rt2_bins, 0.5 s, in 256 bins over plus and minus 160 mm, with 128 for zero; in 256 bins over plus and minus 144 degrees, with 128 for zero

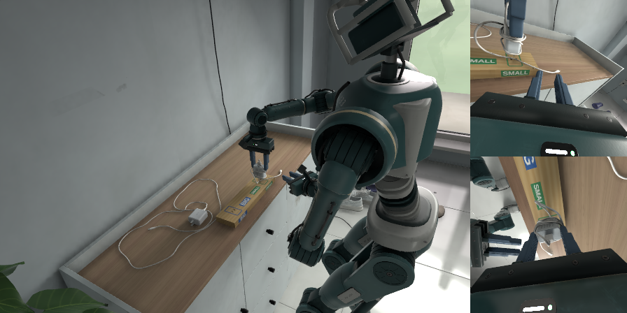R 462 -84 105, 0 0 -100, 100 2 0, 45. L 359 -131 54, 86 -47 -20, -47 -88 9, 25. Base. Camera -104 895 809, 49 -71 -50, -84 -53 -8

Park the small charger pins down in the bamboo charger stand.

0 128 128 128 128 128 128 241 157 189 140 122 137 134 204 128 128 128
